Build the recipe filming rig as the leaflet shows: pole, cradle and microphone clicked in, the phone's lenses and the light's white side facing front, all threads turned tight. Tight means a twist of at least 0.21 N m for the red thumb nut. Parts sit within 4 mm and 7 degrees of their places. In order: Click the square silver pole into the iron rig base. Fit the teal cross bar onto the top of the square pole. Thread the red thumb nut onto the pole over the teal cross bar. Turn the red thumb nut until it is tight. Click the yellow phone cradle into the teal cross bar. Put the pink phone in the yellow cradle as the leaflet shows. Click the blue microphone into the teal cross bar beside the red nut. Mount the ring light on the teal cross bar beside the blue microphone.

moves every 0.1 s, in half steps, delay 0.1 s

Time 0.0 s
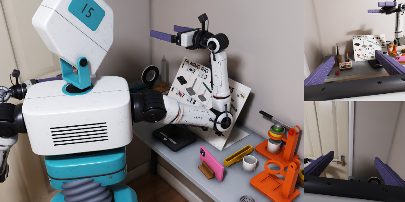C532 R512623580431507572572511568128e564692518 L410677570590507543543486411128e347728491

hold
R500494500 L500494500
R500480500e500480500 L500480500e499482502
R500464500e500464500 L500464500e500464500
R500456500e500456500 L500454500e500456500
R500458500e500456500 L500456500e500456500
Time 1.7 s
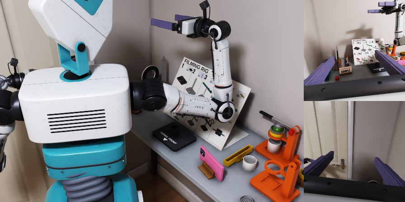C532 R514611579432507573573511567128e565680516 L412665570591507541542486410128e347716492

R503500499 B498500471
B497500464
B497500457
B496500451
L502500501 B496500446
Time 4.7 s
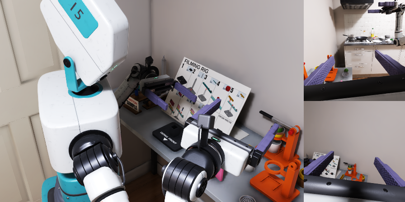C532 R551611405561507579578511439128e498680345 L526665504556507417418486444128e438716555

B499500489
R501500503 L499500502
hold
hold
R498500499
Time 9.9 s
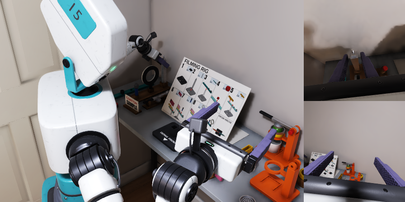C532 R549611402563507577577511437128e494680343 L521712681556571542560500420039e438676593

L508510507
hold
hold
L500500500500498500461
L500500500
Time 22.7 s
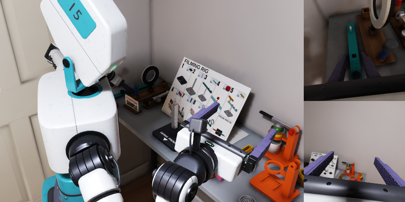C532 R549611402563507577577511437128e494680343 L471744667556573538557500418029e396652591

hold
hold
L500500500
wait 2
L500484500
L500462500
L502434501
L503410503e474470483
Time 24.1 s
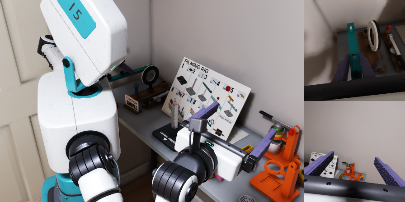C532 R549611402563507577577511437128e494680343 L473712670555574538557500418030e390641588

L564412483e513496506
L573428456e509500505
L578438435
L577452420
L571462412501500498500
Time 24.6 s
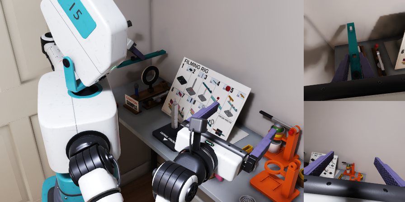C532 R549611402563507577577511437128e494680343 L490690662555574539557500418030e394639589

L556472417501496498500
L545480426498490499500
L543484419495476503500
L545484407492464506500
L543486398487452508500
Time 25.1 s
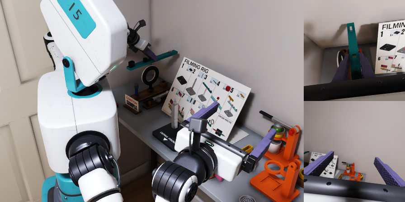C532 R549611402563507577577511437128e494680343 L505683640550575544565500424030e399639592

L538488397482446511500
L533490397477442512500e663558523
L530492402478442510500e659536503
L523492417485454506500e623508491
L517496436493466502500e574472492
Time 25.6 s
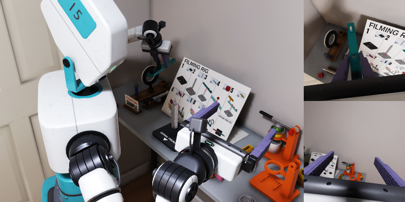C532 R549611402563507577577511437128e494680343 L515680613518586548594499466030e436651598

Re500502500 L513496447497470501500e545444491
L510494449498468499500e542432488
L513496439503464499500e553426479
L516494432511458499500e570418466
L516492423516454501500e584410447
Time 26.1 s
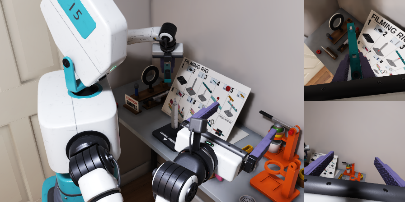C532 R549611402563507577577511437128e494680343 L519679597501587550600500499030e452638595

L516494411520450504500e601406421
L516498400522446505500e611416397
L515502396519450506500e603438389
L514512399513458504500e586464396
L510522417508468502500e561480415
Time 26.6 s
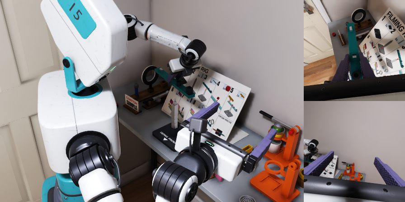C532 R549611402563507577577511437128e494680343 L523679569468575558587500548030e484615566

L507528441502480501500e540488435
L504528468500490500500e521494463
L502524488500494500500e511502485
Le503504497
L500504500
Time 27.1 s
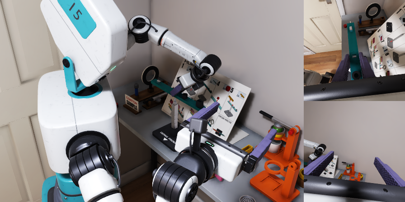C532 R549611402563507577577511437128e494680343 L525686558459573554579500561030e490613557

hold
hold
L500504500500502500500
L500512500
L500516500
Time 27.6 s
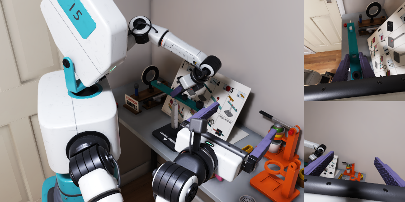C532 R549611402563507577577511437128e494680343 L525687558459573554579500561030e490614557

L500514500
L500516500
L500518500
L501520498
L501520498
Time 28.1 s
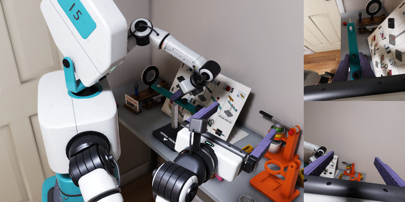C532 R549611402563507577577511437128e494680343 L525692559459573554580500561030e491616557

L498518499
L498518499
L501510498
L501502498
hold
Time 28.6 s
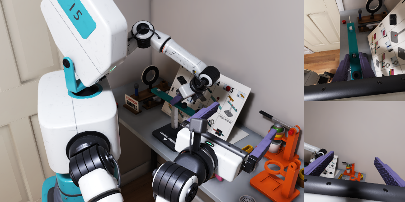C532 R549611402563507577577511437128e494680343 L525696558459573555580500560030e492619557

hold
L500498500500500500500
hold
hold
hold
L500500500500500500522
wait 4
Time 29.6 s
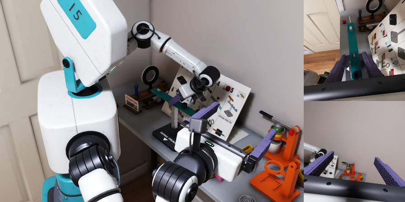C532 R549611402563507577577511437128e494680343 L525696558459573555580500560052e492619557

hold
L501494498
L504480495
L506468494
L506460496498504499500
L506452506495510496500
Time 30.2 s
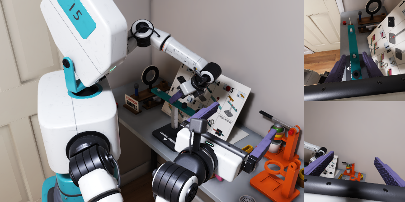C532 R549611402563507577577511437128e494680343 L525692558459573555580500560052e492617556

L510442526490518492500
L510440545481526487500
L505446563470534484500
L496458570461540483496
L489472572457542484500
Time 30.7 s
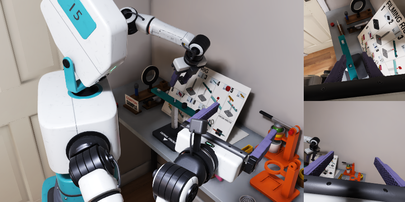C532 R549611402563507578577511437128e494680343 L527676570483588544593500536052e471608574

L482486570456544488500
L473498571458548493500
L461508574465552497500
L449518580475556500500
L437528583482558503500
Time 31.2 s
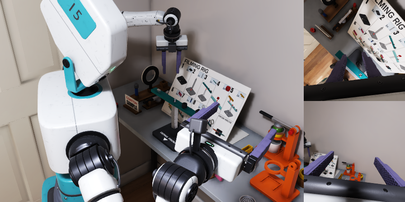C532 R549611402563507578577511437128e494680343 L520675588501599514600500495048e448618590

L429538584489558503500
L425544576492554504500
L428546565492544506500
L435544552492532506500
L440542543494518504500
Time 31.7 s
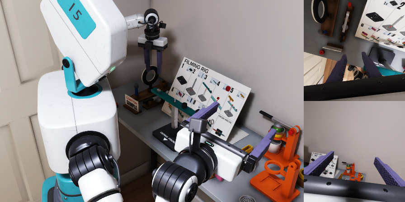C532 R549611402563507578577511437128e494680343 L501686609502600501587499450048e428634597

L439544539
L429554544
L418564547
L412570545
L409574540
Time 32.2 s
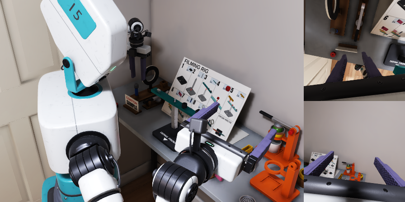C532 R549611402563507578577511437128e494680343 L481701621501600499584499446048e413647597

L409576534
L411578528e439558468
L415578523
L428574514
L447564508
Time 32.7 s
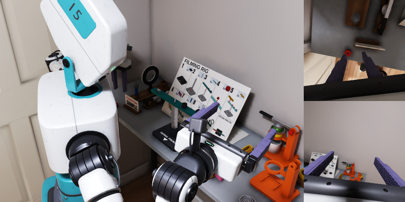C532 R549611402563507578577511437128e494680343 L455724629501600499584499446048e393664587

L467554504e478518482
L484542503e490512491
L497530501e499506497
L502514501
hold
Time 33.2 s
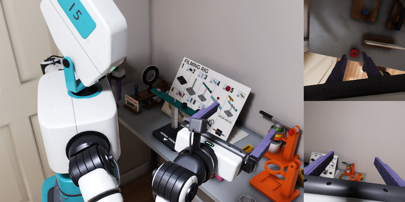C532 R549611402563507577577511437128e494680343 L451734629500600499584499446048e390667585

hold
hold
L500512500
L498524499
L498536499
L498544499502500501500
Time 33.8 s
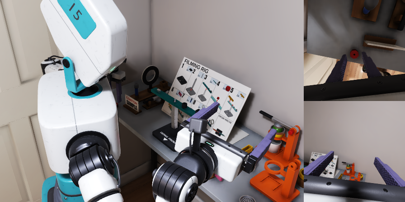C532 R549611402563507577577511437128e494680343 L451738629500600500584499446048e390667585

L498538499e501506498
L500526500e503508499
L500514500
hold
hold
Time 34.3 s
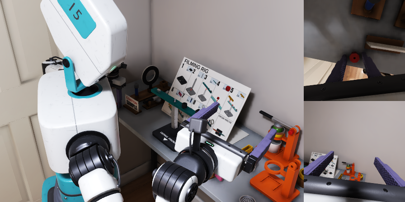C532 R549611402563507577577511437128e494680343 L451745629500600500584500446048e391667585

L500500500500500500460
L500500500500500500460
L500500500500500500460
L500498500500500500460
hold
hold
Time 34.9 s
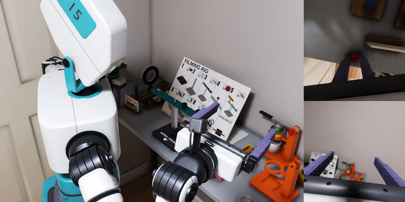C532 R549611402563507577577511437128e494680343 L451745629500600500584500446029e391667585

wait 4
L503484499
L503466497
L508452482500496500500
L517446459500492500500e492506493
L530444434503486499500e490510491
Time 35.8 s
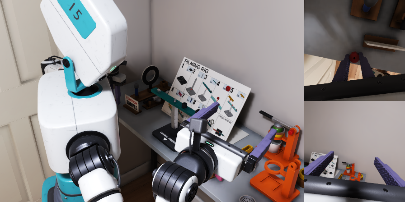C532 R549611402563507577577511437128e494680343 L452739628500600501585500447028e390667585

L541448412505482497500
L545452401505480497500e495482503
L548452398508476496500e503480509
L550450397510474495500e518480516
L550448398510474495500e535466528
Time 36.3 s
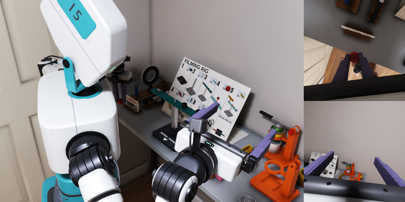C532 R549611402563507577577511437128e494680342 L462724605502600507593501463028e388665584

L553444402507474498500
L552440403503472499500
L555434408496470499500
L558430412492472499500
L563426417487472500500
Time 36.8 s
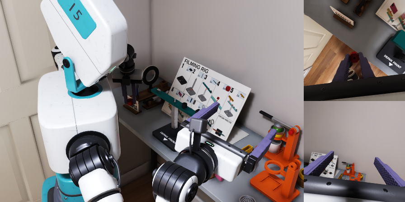C532 R549611402563507577577511437128e494680343 L476708579502599515599500488028e405653594

L569424424485472501500
L580422434485474501500e601412501
L587424446485476499500e592414488
L596430464490478497500
L602444476492482498500
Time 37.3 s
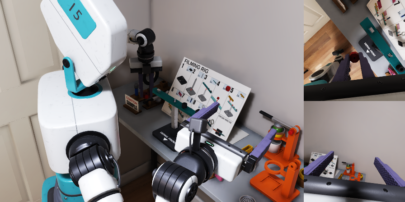C532 R549611402563507577577511437128e494680343 L498686559498600503599501515028e438627595

L599468492496488499500
L589490504499492497500
L570514510
L553532513
L530540510
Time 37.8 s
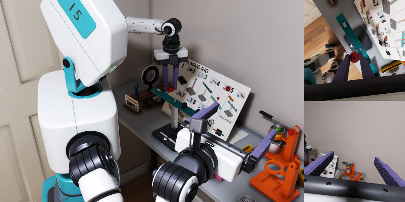C532 R549611402563507577577511437128e494680343 L521682558499600500597501523028e455622590

L513536504501500498500
L502520501e497502501
Le496494499
hold
hold
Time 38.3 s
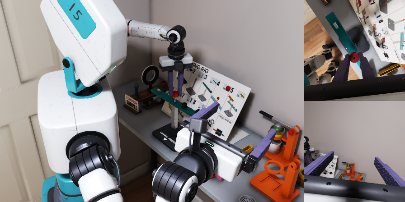C532 R549611402563507577577511437128e494680343 L524688559500600500597500524028e456623590

L501508504502498501500
L501514504
L501516503
L499516502
L499520502
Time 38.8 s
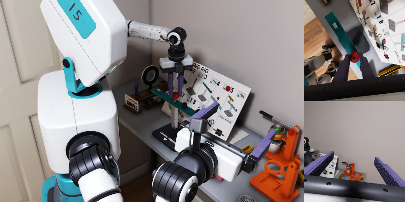C532 R549611402563507577577511437128e494680343 L524690559499600501597500524028e456623590

L500522500
L500516500
hold
hold
hold
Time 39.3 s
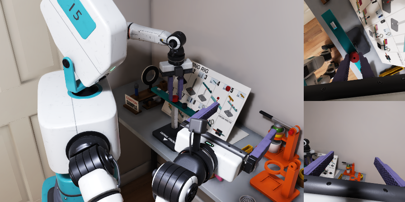C532 R549611402563507577577511437128e494680343 L524694559500600501597500524028e456625590

L500500500500526500500
L500500500500554500500
L502500501500578500500
L500502500500594500500
L500502500500602500500e502504501
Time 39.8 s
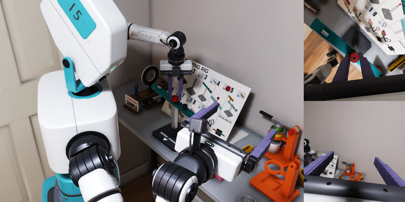C532 R549611402563507578577511437128e494680343 L524694559500600501599500489028e456626591

L499502502499602502500
L499502502501602503500
L499500502501604503500
L499502502501604503500
L499502502501602503500e503500499
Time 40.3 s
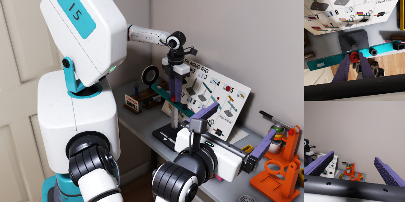C532 R549611402563507577577511437128e494680343 L524694559500600500547500412028e456628591

L499500502501602503500
L499500502501602503500
L499500502501604503500
L499502502504604501500
L499502502504602501500e507502498
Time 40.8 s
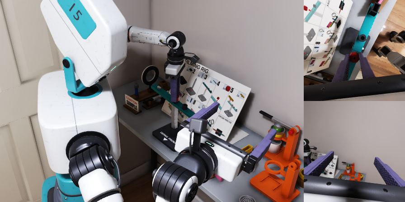C532 R549611402563507578577511437128e494680343 L524694559500600500454500411028e456630592

L501502503503602503500
L499502502502604501500
L499500502502604501500e503500499
L501500503502602501500
L501502503502602501500
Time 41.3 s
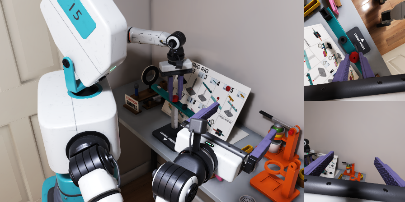C532 R549611402563507577577511437128e494680343 L524694559500600500401500487028e457631592

L501500503502604501500
L501500503502604501500
L501500503502602501500e503498499
L501500503502602501500
L501500503502602501500
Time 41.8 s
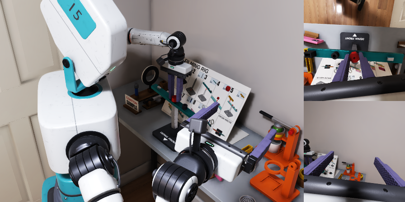C532 R549611402563507577577511437128e494680343 L524694559500600500433500574028e457633592

L501500503502600501511
L501500503502586501500
L501502503502562501500
L501500503503512499500e501494498
L500500500503460499500
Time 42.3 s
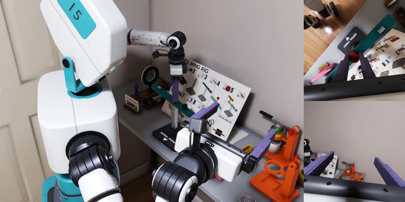C532 R549611402563507577577511437128e494680343 L524694559499600500509500600039e458634592

L499498497500424500500
L501500498500404500500
L500500500500396500500e501492498
L500500500501396498500
L501500498501396498500
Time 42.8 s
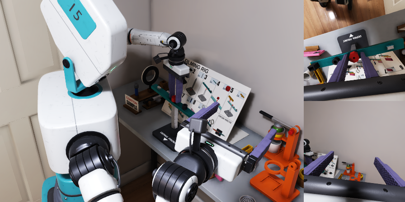C532 R549611402563507577577511437128e494680342 L524694559499600501444499583039e458633592

L500500500500396500500
L500500500498396499500e498492499
L500500500501396498500
L500500500501394498500
L500500500501394498500
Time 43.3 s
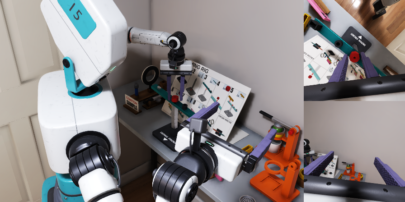C532 R549611402563507577577511437128e494680343 L524694559499600501400499499039e457631592

L500500500501396498500e496490499
L500500500500396500500
L500500500498396499500
L500500500501396498500
L500500500501396498500e496488499
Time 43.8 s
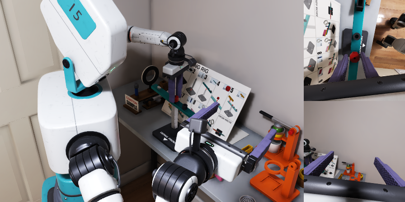C532 R549611402563507577577511437128e494680342 L524694559499600501454500411039e457630591

L500500500501396498500
L500500500500394500500
L500500500500394500500
L500500500501396498500
L500500500501396498500e496490499
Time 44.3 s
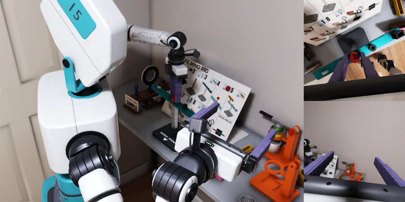C532 R549611402563507577577511437128e494680343 L524694559499600501540501408039e457628591

L500500500501396498500
L500500500500396500500
L500500500500396500500
L500500500501396498500e499490497
L500500500501396498500
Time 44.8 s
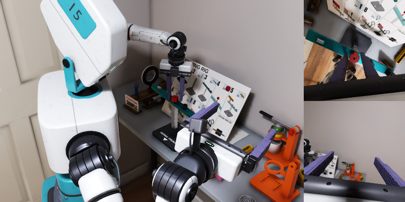C532 R549611402563507577577511437128e494680343 L524694559499600501598501483039e457626591

L500500500500398500484
L500500500500412500500
L500500500500432500500e499490497
L500500500500462500500
L502500501
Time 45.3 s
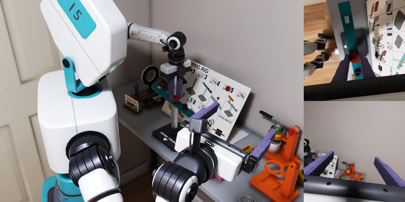C532 R549611402563507577577511437128e494680343 L524694559499600501578500562030e456624590

hold
hold
L502500501501500498490
hold
hold
L502500501500526500500
